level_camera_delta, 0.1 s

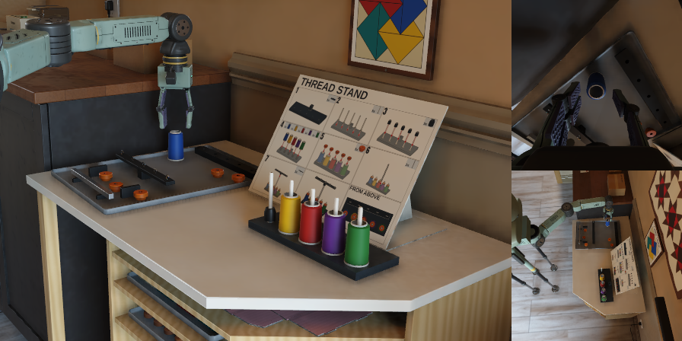R -201 431 1794, 0 100 0, 100 0 -5, 54. Base. Camera 538, 1 30 95, 100 -2 0

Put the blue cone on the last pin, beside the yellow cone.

R500507500 B500500500
